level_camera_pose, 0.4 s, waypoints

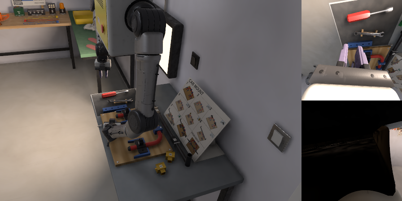R -166 952 1069, -6 44 89, -100 0 -6, 13. L -257 786 1349, 0 100 0, 100 0 5, 22. Base. Camera 993, 3 58 81, 100 -6 0
R458738517494544589400500494013 L436697587500600500600500505022 B500500500

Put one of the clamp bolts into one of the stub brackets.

R460734516493546588400492496000
